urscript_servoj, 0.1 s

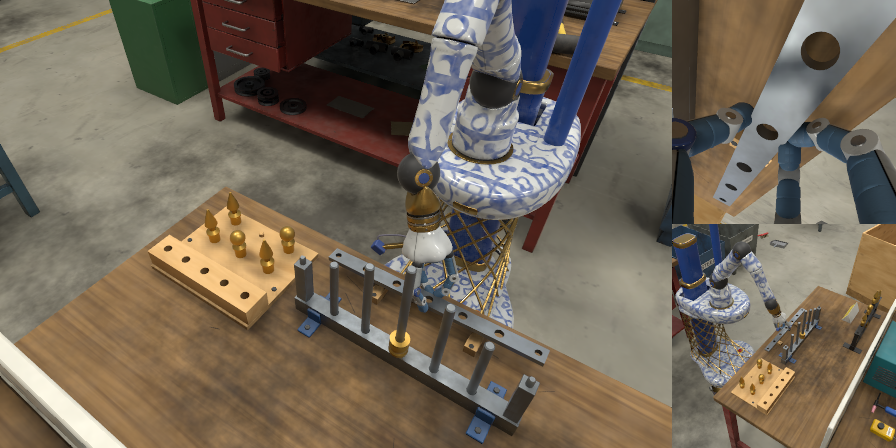R joints 6 32 5 122 53 22 134, 502 74 38, 22 34 -91, -97 13 -19, 19, tips 0 -34 147, 6 8 142, -5 8 142. Torso joints 485. Base. Camera 1081 213 777, -61 -38 -69, -53 85 0
servoj([0.1064, 0.5548, 0.0919, 2.1230, 0.9256, 0.3834, 2.3457])
rq_move(220)
set_thumb([0.000, -0.034, 0.147])
set_index([0.006, 0.008, 0.142])
set_middle([-0.005, 0.008, 0.142])
set_torso([0.485])
set_base([0.000, 0.000, 0.0000])

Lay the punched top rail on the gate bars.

servoj([0.0186, 0.4523, -0.0109, 2.0898, 0.8138, 0.4959, 2.4966])
rq_move(248)
set_thumb([0.000, -0.007, 0.136])
set_index([-0.009, -0.007, 0.129])
set_middle([0.009, -0.006, 0.130])
